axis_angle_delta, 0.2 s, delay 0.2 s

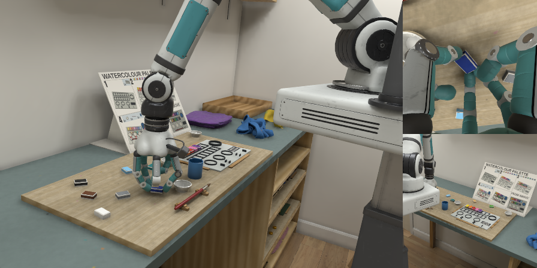R 410 327 37, 0 0 -100, 83 56 0, 24, tips 0 -31 146, 26 -8 108, 8 12 146, -9 12 147, -26 -8 109. Base. Camera -186 875 406, 62 -74 -27, -75 -65 9

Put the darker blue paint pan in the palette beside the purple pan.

position: 3.1 -6.3 4.6; rotation: 0.13 0.01 -0.99 3.7; gripper: 0.9; thumb: 0.0 0.8 -0.3; index: 0.0 0.0 0.0; middle: -0.3 -0.6 -0.3; ring: 0.1 -0.4 -0.2; little: 0.0 0.0 0.0
